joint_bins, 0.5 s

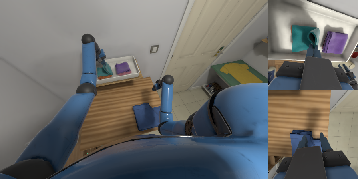R joints 20 5 116 10 -103 -27, 491 -327 1063, 34 6 -94, 18 -98 0, 45. L joints -10 59 58 8 -106 13, 738 75 1238, 17 -16 -97, 0 -99 17, 6. Torso joints 837. Base. Camera 98 -18 1749, 53 -14 -84, -26 -97 0

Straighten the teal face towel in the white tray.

128 128 128 128 128 128 123 120 128 133 114 127 129 16 128 128 128 128
